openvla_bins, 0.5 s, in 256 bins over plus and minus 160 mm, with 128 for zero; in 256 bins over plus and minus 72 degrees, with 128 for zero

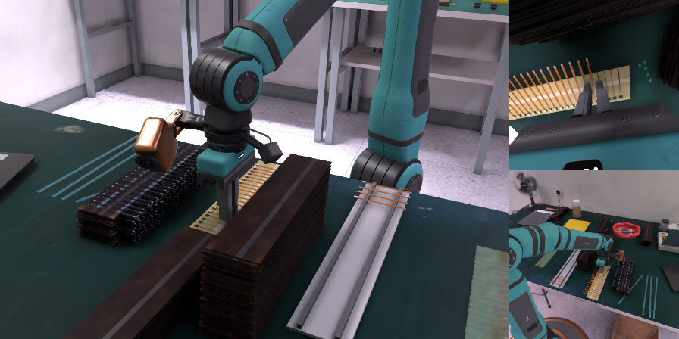R -43 68 846, -1 88 47, -43 42 -80, 10. Camera 470, 1 -88 -47

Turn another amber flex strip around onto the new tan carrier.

132 111 125 128 117 122 23
